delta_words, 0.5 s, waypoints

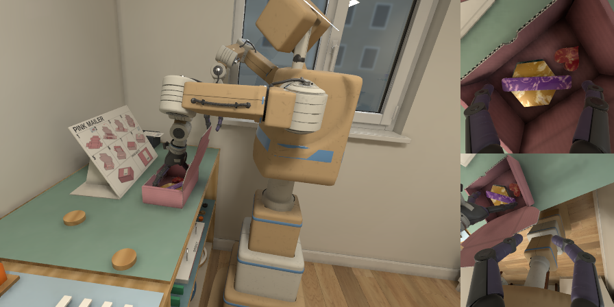R -51 282 990, -2 97 -26, 51 23 83, 49, tips 0 -33 146, 0 33 146. L -192 468 821, -17 97 15, 67 0 75, 126, tips 0 83 141, 0 -82 142. Base. Camera 530, 3 37 93, 100 -8 0

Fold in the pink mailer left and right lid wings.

R right 0 open 1t500500500i500500500 L left 18 up 68 near 44 tipaway 3 ccw 18 tipright 7t500500500i500500500 B500500500
